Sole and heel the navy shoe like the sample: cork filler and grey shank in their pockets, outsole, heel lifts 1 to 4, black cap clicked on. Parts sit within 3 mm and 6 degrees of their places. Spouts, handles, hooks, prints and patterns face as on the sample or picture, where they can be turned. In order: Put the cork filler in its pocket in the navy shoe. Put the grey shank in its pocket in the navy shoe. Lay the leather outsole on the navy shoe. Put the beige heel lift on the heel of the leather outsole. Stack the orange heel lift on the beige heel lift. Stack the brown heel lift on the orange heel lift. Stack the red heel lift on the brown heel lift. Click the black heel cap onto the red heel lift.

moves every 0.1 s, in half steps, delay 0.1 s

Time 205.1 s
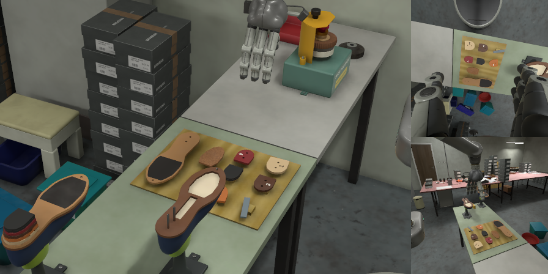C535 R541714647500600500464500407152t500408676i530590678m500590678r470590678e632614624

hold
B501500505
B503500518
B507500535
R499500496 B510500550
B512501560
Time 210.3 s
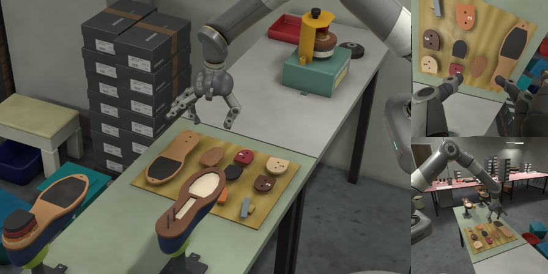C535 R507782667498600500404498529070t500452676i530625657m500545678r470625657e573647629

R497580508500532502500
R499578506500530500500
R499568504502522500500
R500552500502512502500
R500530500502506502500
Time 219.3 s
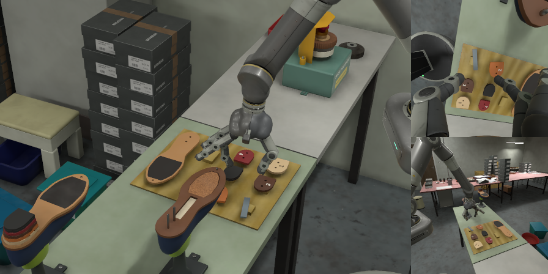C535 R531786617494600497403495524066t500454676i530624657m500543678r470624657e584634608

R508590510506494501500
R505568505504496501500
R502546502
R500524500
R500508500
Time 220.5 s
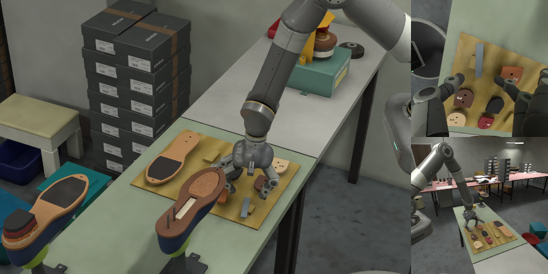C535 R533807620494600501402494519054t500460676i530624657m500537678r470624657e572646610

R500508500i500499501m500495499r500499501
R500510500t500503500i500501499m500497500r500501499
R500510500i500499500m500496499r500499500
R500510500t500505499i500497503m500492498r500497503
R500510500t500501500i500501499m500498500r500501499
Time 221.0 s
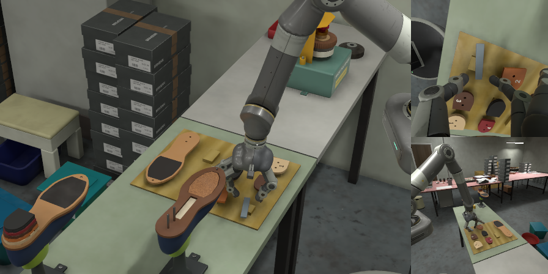C535 R533809620494600501402494519042t500465676i530623658m500531678r470623658e571648610

R500512500t500504499i500499501m500495499r500499501
R500512500t500501500i500501499m500503501r500501499
R500512500i500504496r500504496
R502512500i500505496r500505496
Ri500504496r500504496
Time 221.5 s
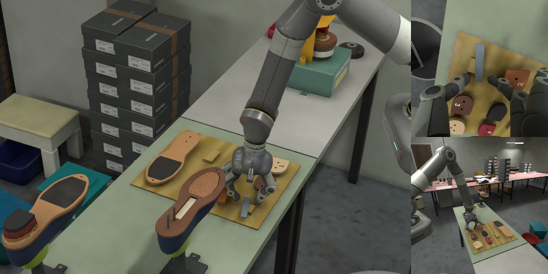C535 R533812620494600501402494519039t500467675i530622660m500529678r470622660e569650611

Ri500502498r500502498
hold
hold
Rt500503500m500496500
Rt500504500
Rt500504500m500496500
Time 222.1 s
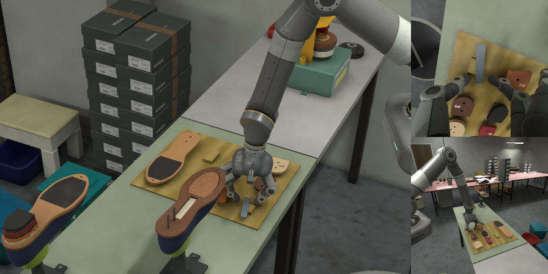C535 R533813620494600501402494519036t500469675i530625657m500528678r470625657e569650611

Rt500504500m500496500
Rt500504500m500496500
Rt500504500m500496500
Rt500504500m500496500
Rt500504500m500496500
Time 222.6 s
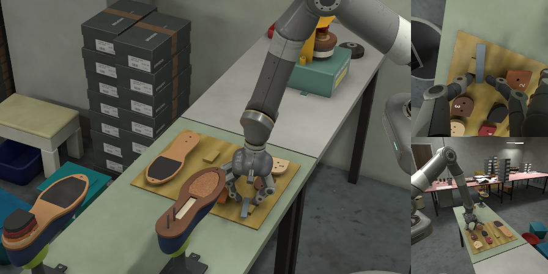C535 R533813620494600501402494519025t500474675i530625657m500522678r470625657e569650611

Rt500504500m500496500
Rt500504500m500496500
Rt500504500m500496500
Rt500504500m500496500
Rt500501500m500497499
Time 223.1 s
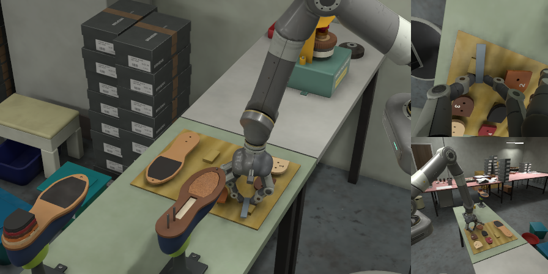C535 R533813620494600501402494519015t500479676i530625657m500518678r470625657e569650611

Rt500505498i500495504m500490496r500495504
Rt500509496i500493506m500483492r500493506
Rt500511495i500493506m500482492r500493506
R500498500t500512496i500492506m500482493r500492506
R500488500t500511496i500492506r500492506
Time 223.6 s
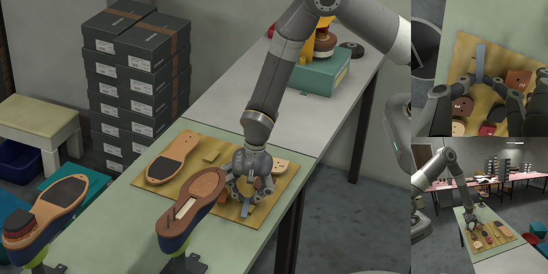C535 R533813620494600501402494519012t500481675i530616664m500516677r470616664e569650611

R500472500i500492506r500492506
R500444500i500492505r500492505
R500418500502502500500i500492505r500492505
R500396500504504499500i500493504r500493504
R500384498507506497500i500493504r500493504
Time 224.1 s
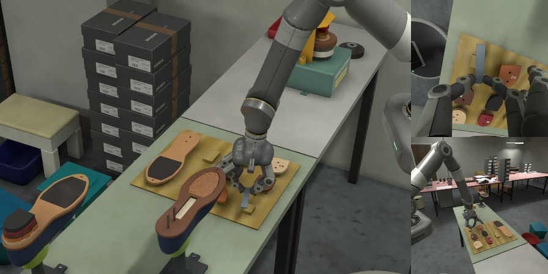C535 R533798620493600502402493520012t500481675i530605671m500516677r470605671e580637606

R497378495507510497500
R494378491507510497500i500495502r500496502
R486382479509510498500
R476390465509512496500i500497501r500497501
R456412441509512496500i500497501r500497501
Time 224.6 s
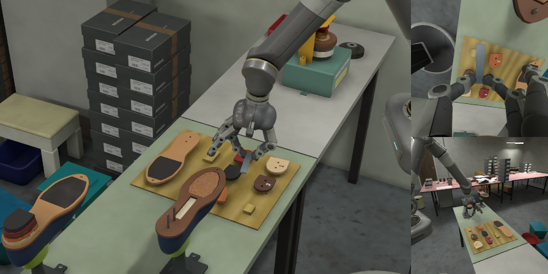C535 R531765616495600509404493528012t500481675i530597675m500516677r470599675e601623596

R441438420509512496500
R432462406509512494500r500498501
R427480399509512496500
R427494397509512496500
R427502397509510498500
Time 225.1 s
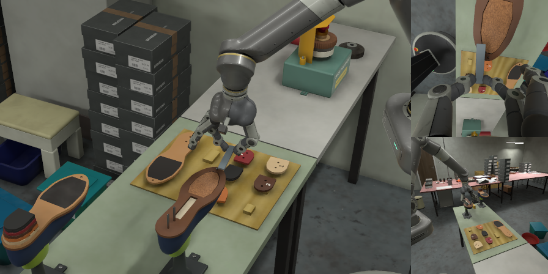C535 R512752590501598518408494540012t500481675i530595676m500516677r470595676e595631580

R427508397507508497500
R433512402504508499500
R442516418502506498500
R453518434502504500500
R471518460
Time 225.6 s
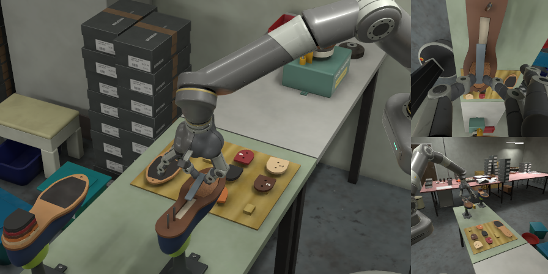C535 R497755568505597522411494545012t500481675i530595676m500516677r470595676e582651567

R486516479
hold
hold
R500500502
hold
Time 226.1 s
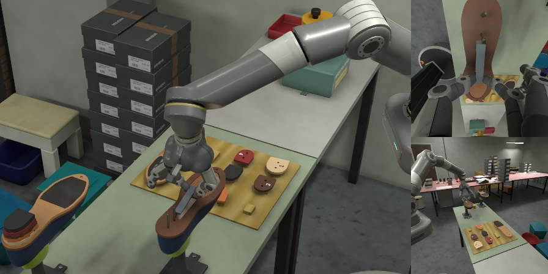C535 R494757563505597522411494546012t500481675i530595676m500516677r470595676e580653566

hold
R500506500e500508490
R500514500502500500500e498512487
R500516498
R498512500
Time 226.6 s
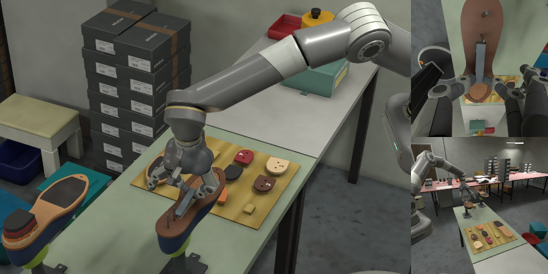C535 R493760563505597523411493546012t500481675i530595676m500516677r470595676e580655565

R498510500
R498508498
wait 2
Rt500508497m500487495
R500500500t500503499m500495498
Rt500499500m500501500
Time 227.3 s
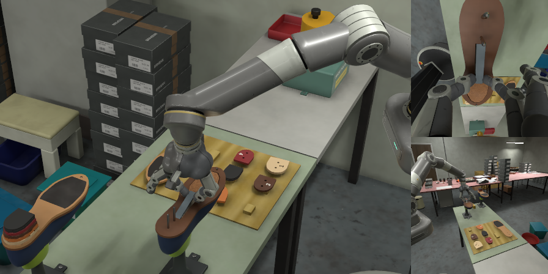C535 R493761563504597523411493546013t500481675i530595676m500516678r470595676e579656564

R500498500t500498500m500502500
R502488502t500496500m500502500
R500476510500502500500t500495500m500503500
R495468538500516500500t500488500i500514493m500512500r500515492
R491468572498532500500t500480500i500517491m500520500r500519489
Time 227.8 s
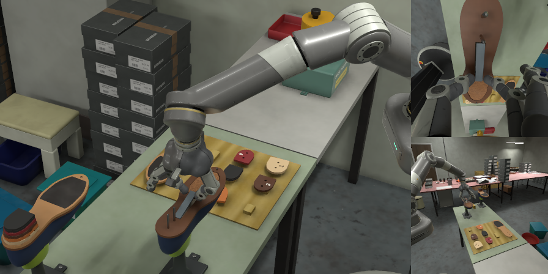C535 R493757566505597523414493550025t500474675i530598675m500522678r470598675e580654566

R487480601496548501500t500475500i500517490m500526500r500518489
R486494619496562501500i500516489r500515489
R487504624495572503500t500489500i500513490r500512491
R486510619497578506500
R490514612497578506500i500503497r500504496
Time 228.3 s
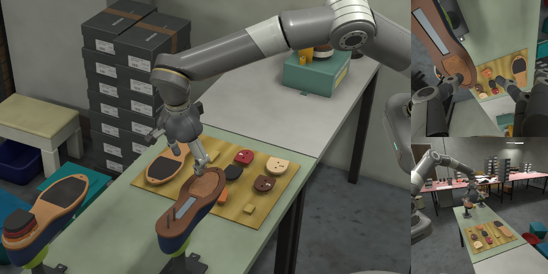C535 R490755594513598514451494587073t500451676i530621660m500547678r470622659e572654579

R489516606497578506500i500505496
R489520602499580506500r500502498
R490524600501580506500i500503497
R490526596501578506500
R491528592501578506500
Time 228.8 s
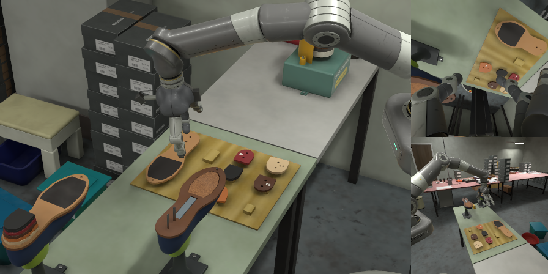C535 R487761622514599502527494596075t500450676i530624657m500548678r470622659e564661592

R491532592503578507500
R491534592503578507500e477538528
R492540590505580507500
R492544590505580505500
R492552590505578505500
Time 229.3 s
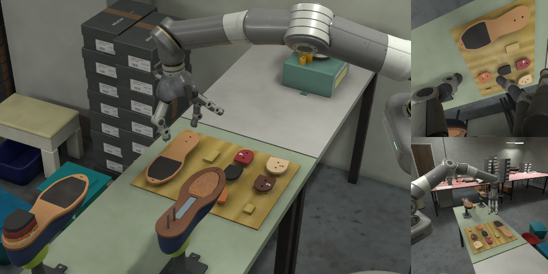C535 R484772650507600495590495543075t500450676i530624657m500548678r470623658e557673601

R494562590508578503500
R492574588508578503500
R491586582508574503500
R494594566506564501500
R495594548504552501500
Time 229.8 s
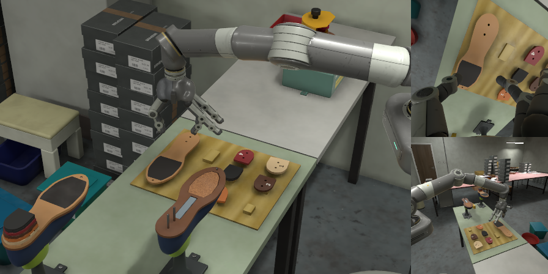C535 R482793673504600497596496473075t500450676i530624657m500548678r470623658e551694614

R497576526504534501500
R498554510504518501500
R498528502
R500512500
R500502498500500502500
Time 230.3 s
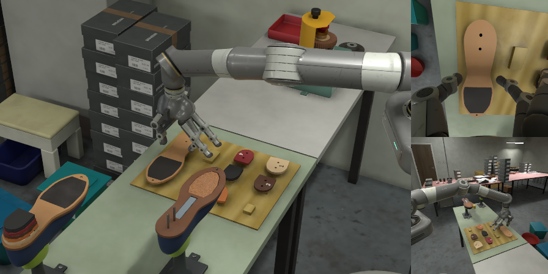C535 R481806677503600499590496457075t500450676i530624657m500548678r470623658e551704618

hold
hold
hold
R500508500
R500516500
